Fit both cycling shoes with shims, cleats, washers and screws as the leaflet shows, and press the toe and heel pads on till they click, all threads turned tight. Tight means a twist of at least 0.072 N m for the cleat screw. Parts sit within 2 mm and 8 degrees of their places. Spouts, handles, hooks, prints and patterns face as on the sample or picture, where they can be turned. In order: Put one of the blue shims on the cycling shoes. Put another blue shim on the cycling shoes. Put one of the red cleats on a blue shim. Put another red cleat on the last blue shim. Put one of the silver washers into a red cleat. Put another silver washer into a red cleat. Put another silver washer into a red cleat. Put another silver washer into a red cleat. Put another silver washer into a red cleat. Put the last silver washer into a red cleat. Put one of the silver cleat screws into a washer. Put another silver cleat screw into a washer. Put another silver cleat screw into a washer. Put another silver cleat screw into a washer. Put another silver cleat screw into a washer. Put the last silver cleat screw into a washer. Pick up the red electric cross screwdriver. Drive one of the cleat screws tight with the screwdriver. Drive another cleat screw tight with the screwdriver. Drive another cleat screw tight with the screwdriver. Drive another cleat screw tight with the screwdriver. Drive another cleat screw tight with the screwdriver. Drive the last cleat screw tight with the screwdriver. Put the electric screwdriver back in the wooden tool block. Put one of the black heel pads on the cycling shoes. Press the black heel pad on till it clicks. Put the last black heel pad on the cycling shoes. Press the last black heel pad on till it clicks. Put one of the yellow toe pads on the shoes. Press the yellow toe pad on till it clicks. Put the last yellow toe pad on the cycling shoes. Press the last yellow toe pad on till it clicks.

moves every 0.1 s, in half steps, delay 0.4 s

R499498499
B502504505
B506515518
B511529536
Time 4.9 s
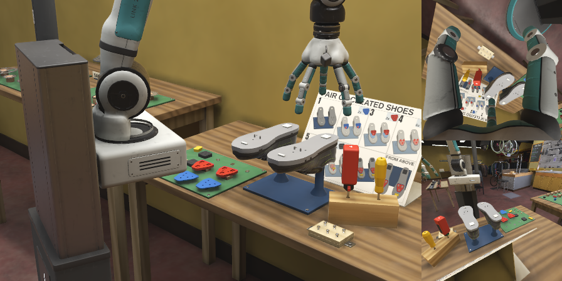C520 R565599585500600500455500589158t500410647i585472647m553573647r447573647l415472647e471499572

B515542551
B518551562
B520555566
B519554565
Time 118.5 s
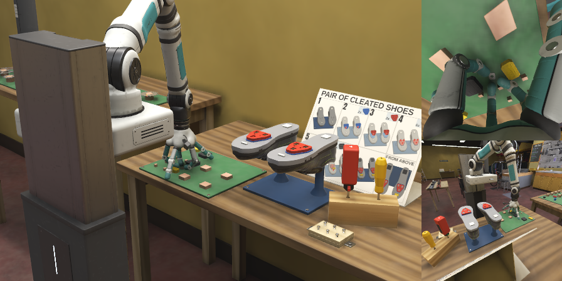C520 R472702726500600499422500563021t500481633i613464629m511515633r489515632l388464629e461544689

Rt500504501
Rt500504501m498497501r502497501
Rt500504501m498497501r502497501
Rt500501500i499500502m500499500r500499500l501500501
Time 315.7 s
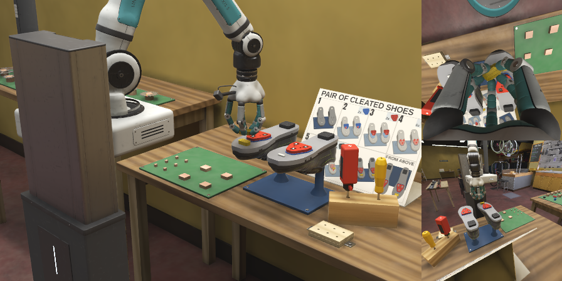C520 R528641656499600501547500589021t500481646i524493647m510514646r489515646l477493647e468503627

R547508462
R524508479500502497500
R510504490
R501502496
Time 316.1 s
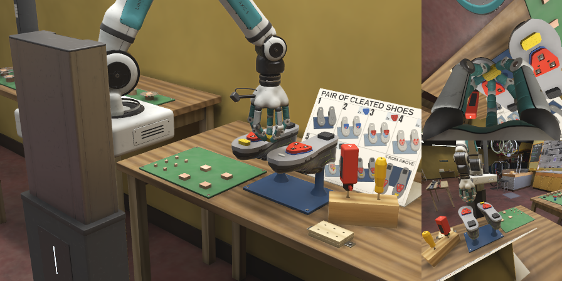C520 R543643644500600500575500566021t500481646i524493647m510514646r489516646l477493647e477507624

hold
hold
hold
hold
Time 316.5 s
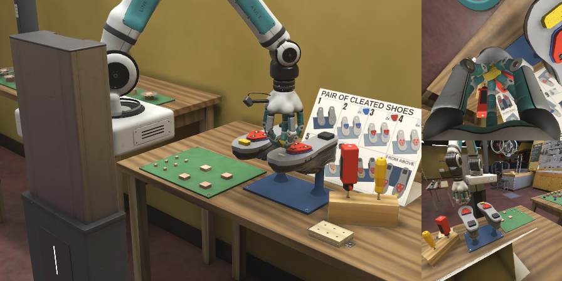C520 R549644640500600500577500564021t500481646i524493647m510514646r489516646l477493647e480508624

R497498500
R496498501
hold
hold
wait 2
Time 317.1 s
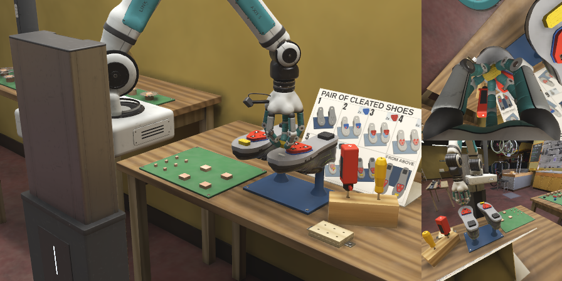C520 R549644640500600500577499564021t500481646i524493647m510514646r489516646l477493647e480508624

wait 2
R500510497500498500500
R501522499499496501500
R501530499
R500530500
R499524499501500499500
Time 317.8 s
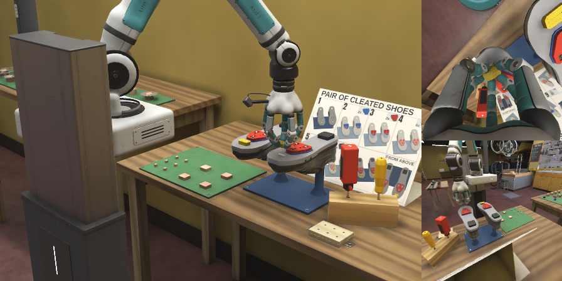C520 R548645640500600500576500564021t500481646i524493647m510514646r489516646l477493647e480508624

R499514499t500509495i482502491l517504491
R499506499
hold
Rt500508496
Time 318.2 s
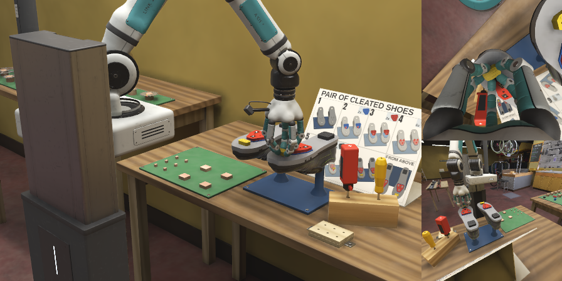C520 R549651640500600500576501565021t500481646i524493647m510514646r489516646l477493647e484511625

hold
R499498499
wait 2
R499500499
Rt500507496i484502493m500494498r501493497l515503493
Rt500503498i493501497m500497499r500497499l506501497
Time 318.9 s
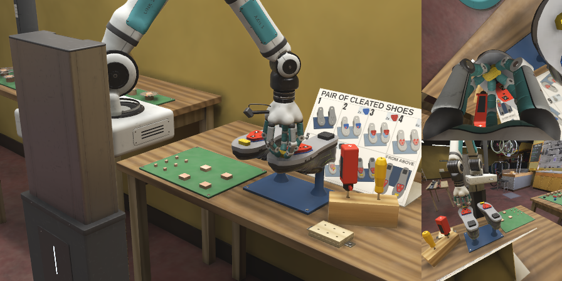C520 R549652640500600500576500565021t500482645i524493647m510514646r489516646l477494647e485511625

Rt500499500i500500501m501500500r499500500l499500500
Ri501500500r499501500
Rm501501500
Rt500499500i501500499r499501500l499500500
Rt500498500i502499500m502502500r498502500l498499500
Rt500493500i505497499m505507500r495507500l495498499
Rt500491500i507497499m507509500r493510500l492496499
Rt500492501i506497500
Ri502499500m505507501r495508501l498499500
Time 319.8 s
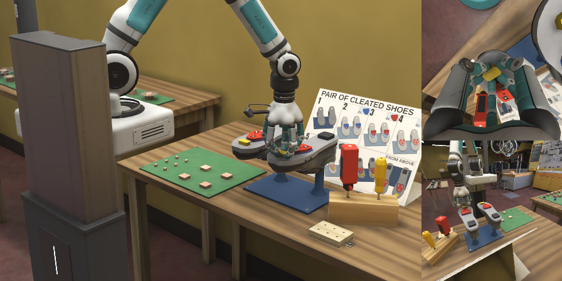C520 R549652640500600500576500565025t500479646i526493647m511516646r488517646l475493647e485511625

Ri499500500m503505501r497506501
Ri498501500m502504501r498505501l502501500
R500492500i497501500m501503501
R500486500t500501500i500500501r500504501l500500501
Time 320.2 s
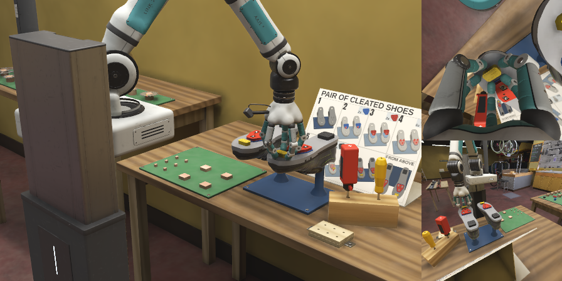C520 R549652640500600500576500565041t500471646i532490646m517522646r482523645l469490646e485511625

R497482500t500505500i497501500m497497500r503498500l503501500
R496484499t500508500i494502500m494493500r506494500l506502500
R494490497t500510500i491503500m493491500r507490500l509503500
Rt500505500i490503500m493491500r507490500l510503500
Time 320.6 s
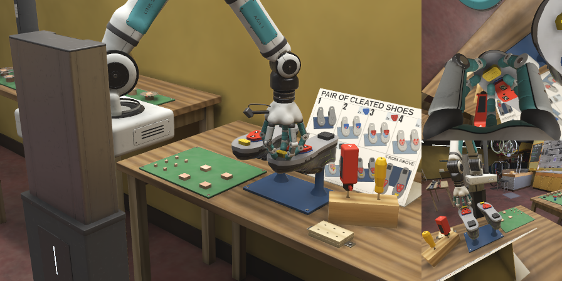C520 R549651640500600500576500565050t500469647i530490646m520526647r478527646l470490646e484511625

Rt500505500i495502500m496495500r504494500l505501500
R499498499t500504500i494502500m497496500r503496500l505502500
Rt500505500i495502500m496495500r503496500l505502500
Rt500504500i495502500r503496500l505502500
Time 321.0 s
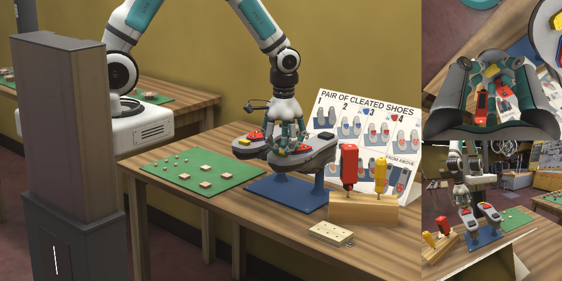C520 R549649640500600500576500565036t500477647i526492647m516521647r483523647l475492647e483510624

Ri495501499m497497499r504495499l505501499
Rt500504499i495501498m497495497r503496498l505501498
R499504499t500501500i498500500m500499499r502498500l502500500
R499510499
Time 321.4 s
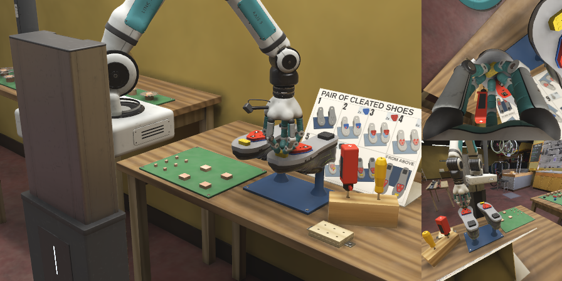C520 R548649640500600500576500565020t500483647i518495647m510514648r488516647l483495647e483510624

R499514499
R497522500
R496528499m500501501l499501501
R496534499i503500502m500502501l498501501
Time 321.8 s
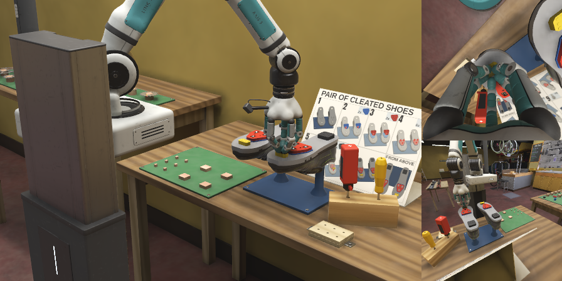C520 R548649640500600500576500565011t500486647i513495646m508510646r491512646l487495646e483510624

R496534499
Rm500503502r499502502l497501502
Ri504500502l496501502
Rr499503502
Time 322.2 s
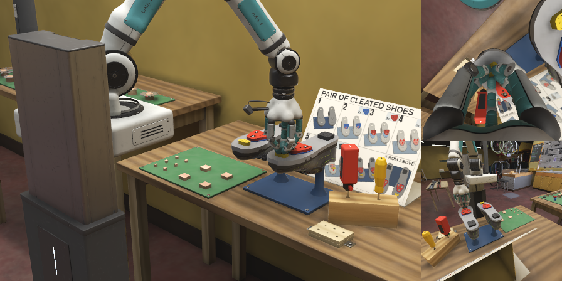C520 R549650640501600500576499565011t500486647i512495645m508510646r492510646l488495646e484510625

R496532499t500498499i506500502m501505502r498504502l495501502
R496520499t500494499i510499503m503509503r495508502l490500503
R496502499t500490499i515498503m506513503r493512502l486499503
R497482497t500489500i520496503m510517503r490516503l480497503
R499462499t500490501i522494502m513519502r489517502l478495502
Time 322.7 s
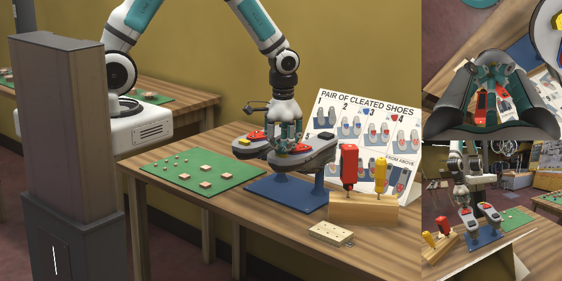C520 R549650640501600500576499565011t500486647i512495645m508510645r492510646l488495645e484510625

R500436500t500490501i512495500m508509500r493509500l487495500
R503416503i503497499m503502499r497503499l497497499
R507406507i498499499r500499499
R511404511t500499500i497500499l503500499
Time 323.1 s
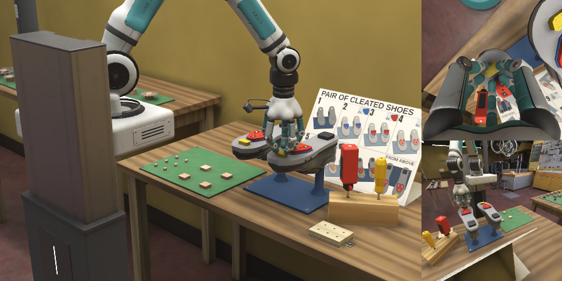C520 R548647640500600500576500565037t500475646i527493648m515522648r485522647l474494648e482510624

R516412516
R516424516
R514456514
R511488511
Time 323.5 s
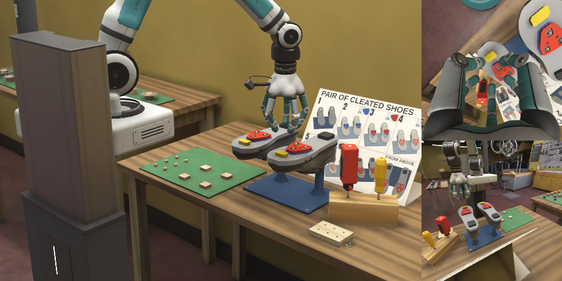C520 R550630641500600500576500565051t500467647i533489647m520528647r480528647l467490647e473505622

R506508506
R501510501
R499506499
hold
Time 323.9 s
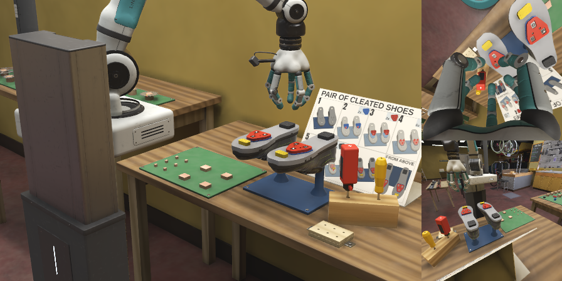C520 R553617645500600500576500565051t500467647i532489646m520527647r481527647l468490647e468503622

R499500499
hold
hold
hold
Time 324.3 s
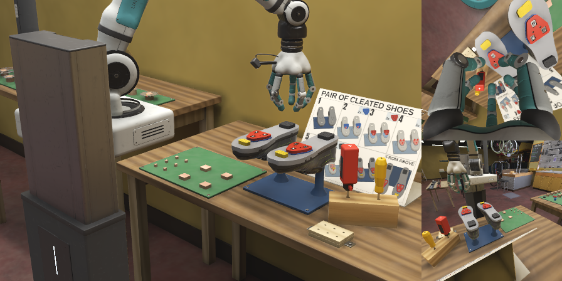C520 R554619646500600500576500565051t500467647i532489646m520527647r481527647l468490647e469503622

hold
hold
hold
hold
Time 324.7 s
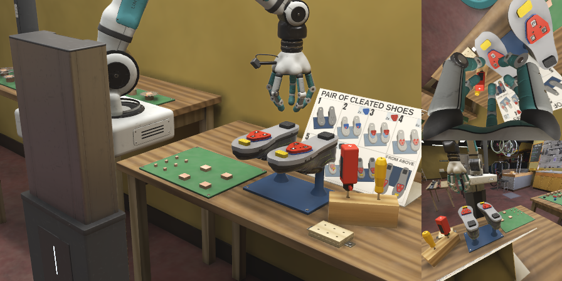C520 R554619646500600500576500565051t500467647i532489646m520527647r481527647l468490647e470503622

hold
hold
hold
hold
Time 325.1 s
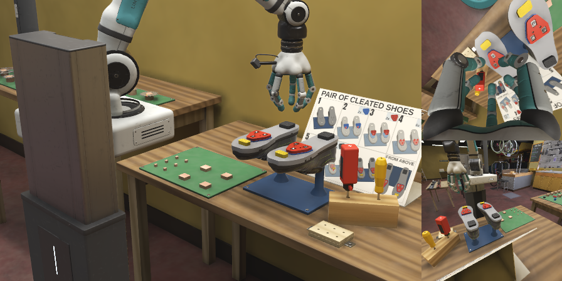C520 R554619646500600500576500565051t500467647i532489646m520527647r481527647l468490647e470503622

done
